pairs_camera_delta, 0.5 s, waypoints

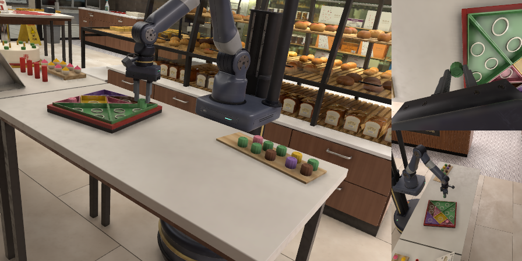R -189 -113 1192, -10 93 37, -96 -18 20, 32. Base. Camera 1269, 11 -93 -36

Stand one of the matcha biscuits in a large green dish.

position x=-190 y=-24 z=+12 rotation rx=+0.0 ry=-0.1 rz=+0.4 grip=-5
